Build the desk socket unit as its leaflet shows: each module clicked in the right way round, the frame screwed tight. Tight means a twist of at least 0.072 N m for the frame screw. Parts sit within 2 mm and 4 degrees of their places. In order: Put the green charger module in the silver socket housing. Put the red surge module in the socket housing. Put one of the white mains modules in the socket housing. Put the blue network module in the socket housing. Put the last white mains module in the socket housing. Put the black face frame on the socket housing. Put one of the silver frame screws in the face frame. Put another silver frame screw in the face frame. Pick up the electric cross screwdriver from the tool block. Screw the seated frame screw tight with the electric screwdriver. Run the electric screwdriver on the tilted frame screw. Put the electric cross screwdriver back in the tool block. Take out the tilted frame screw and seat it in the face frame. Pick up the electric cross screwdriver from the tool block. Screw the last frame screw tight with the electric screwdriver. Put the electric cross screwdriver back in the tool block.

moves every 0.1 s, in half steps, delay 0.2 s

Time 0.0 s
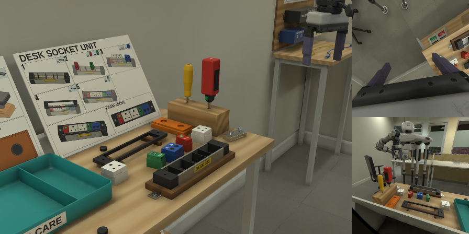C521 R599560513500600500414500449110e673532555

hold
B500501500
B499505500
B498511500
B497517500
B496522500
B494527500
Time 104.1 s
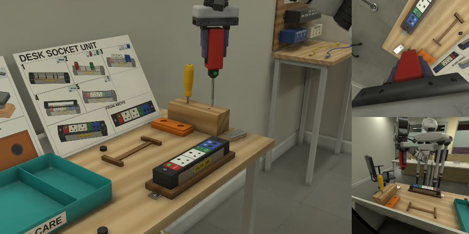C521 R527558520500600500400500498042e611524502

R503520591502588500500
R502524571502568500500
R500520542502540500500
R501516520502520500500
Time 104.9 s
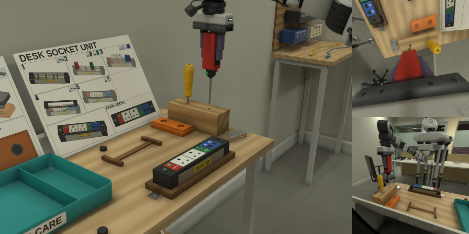C521 R528565541501600501423500564042e607526502

hold
R500504500
R500512498
R502522500
R502526500500498502500
R500524500
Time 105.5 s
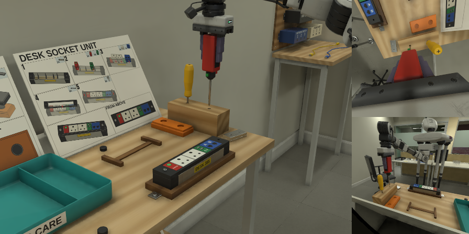C521 R528567541501600501423500564042e607527503

R500518500
hold
hold
R500506500
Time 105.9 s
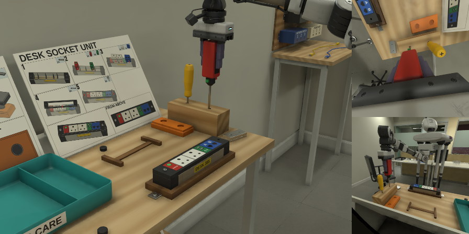C521 R528571541499600501422499563042e609529504

hold
hold
R500506500
R500520500
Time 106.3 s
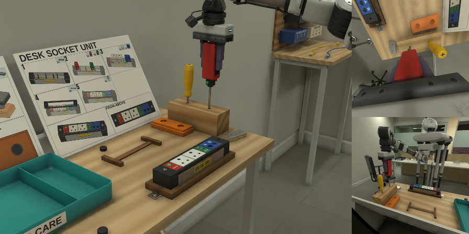C521 R528572541500600501422499563042e609530504

R500542500
R500552500
R500548500
R500532500
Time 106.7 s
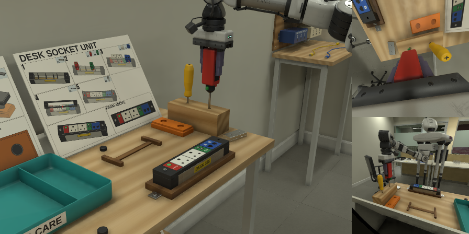C521 R528580541500600501422499563042e610533505

R500514500
R500504500
hold
hold
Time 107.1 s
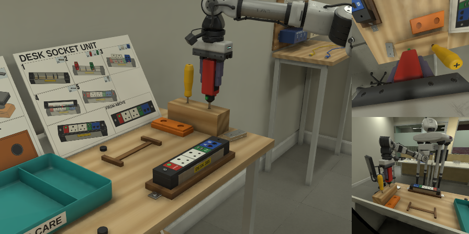C521 R528584541500600501422499563042e611535506

R500500500500500500522
hold
hold
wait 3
R500496500
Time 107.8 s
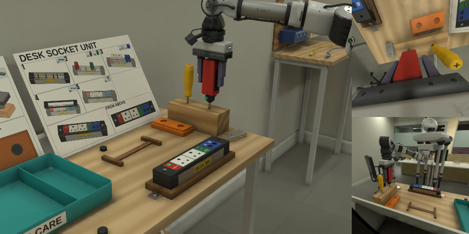C521 R528584541500600501422499563064e611535506

R500480500
R498458498
R497424495
R494396489495502503500e479452479
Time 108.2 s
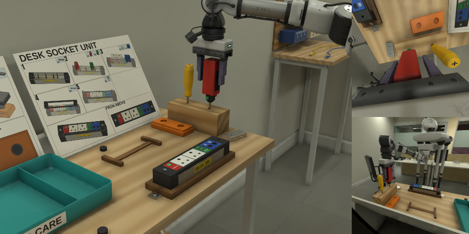C521 R528580541500600501422499563064e610533505

R480382471488502510500
R465384450481502517500
R450394430474504525500
R443400417470504528500
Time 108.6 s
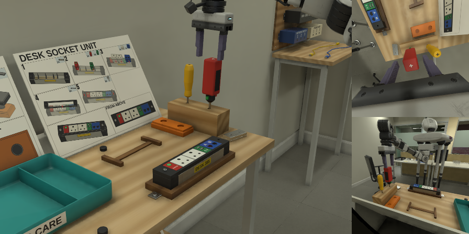C521 R524558536493600494423499564064e606525501

R446404411467504532500
R458410413465504533460
R496432419460506537460
R539454425456506538460
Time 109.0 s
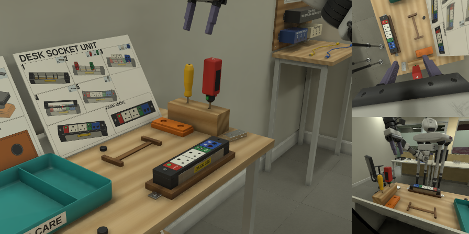C521 R513538518472592473426497567064e604523500

R578478433452506539500
R596496439452504538462e652594522
R584534454461502529500
R559568468475502521500
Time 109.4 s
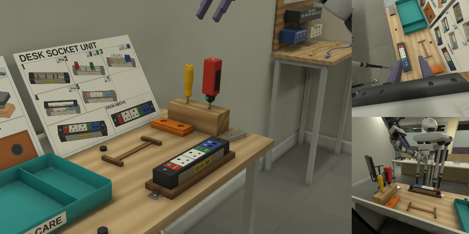C521 R526532504448569450430498571028e629536505

R531606484486500510500
R512630498
R502642500
R500642500e527576496
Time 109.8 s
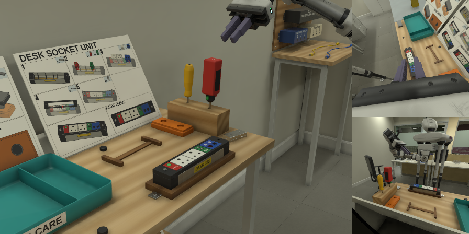C521 R534550500441558443430500572019e644555506

R502640502
R502638502
R502638500
R500638500
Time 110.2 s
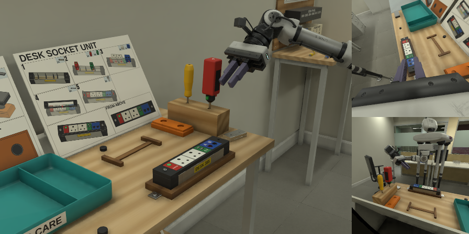C521 R534579500442557443430500571019e649572504

R502626502
R500606502e508548485
R500572500
R502542500
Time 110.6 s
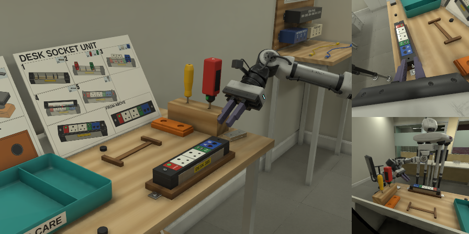C521 R533604500441557442430500571019e651586501

R502518500
hold
R500500500
hold
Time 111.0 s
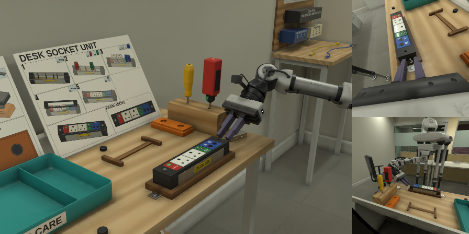C521 R534610499442557443430500571019e651588500

hold
R496506497500496500496
R495512495500494500500
R491520491498492500500
R491522491500492500500
R493520493500494500500
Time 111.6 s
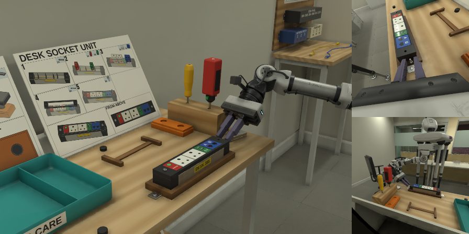C521 R533612499443558441428500569019e649589501

R498512498
R500506500
hold
R500504500500500500497
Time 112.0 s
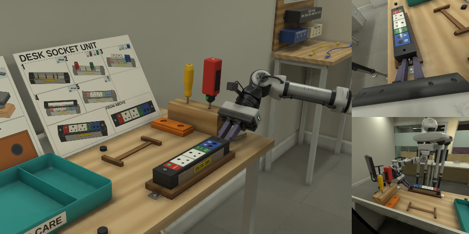C521 R532615498445557439426500567015e647590501

hold
R500504500500500500497
hold
R498504502502500500497
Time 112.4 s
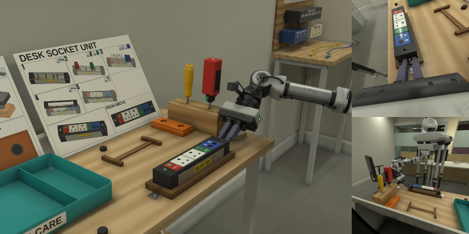C521 R532615498445557439425500567008e647590501

hold
hold
hold
hold
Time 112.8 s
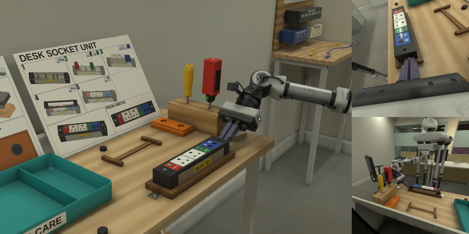C521 R532615498445557439425500567003e647590501

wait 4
R500500500
R500496502
R501492504
R503486505
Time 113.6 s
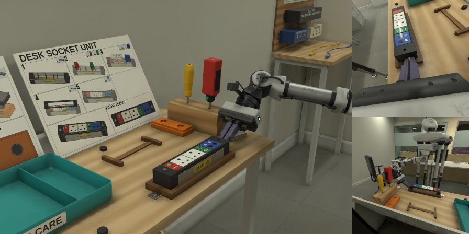C521 R532615498445557439425500567003e647590501

R504486503
R502490502
hold
hold
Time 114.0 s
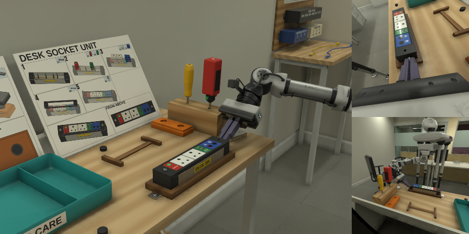C521 R533612498445557439425500567003e648589501

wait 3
R502490502503500496500
R500480502507500495500
R495466503514500490500
R488458502520498485500
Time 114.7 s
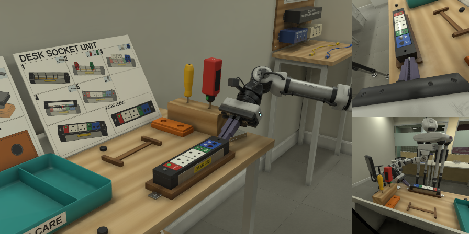C521 R533611499446559440426500567003e648587502

R471462502529498480500
R456476500538498475500
R442488496542498472500
R434494494543496470500
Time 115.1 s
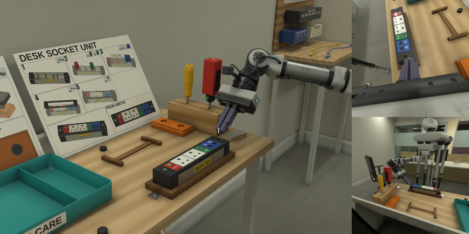C521 R529604499454574450425498566003e640570507

R434500493543496470500
R437504487543496470500
R442512480543496470500
R443516476543496470500
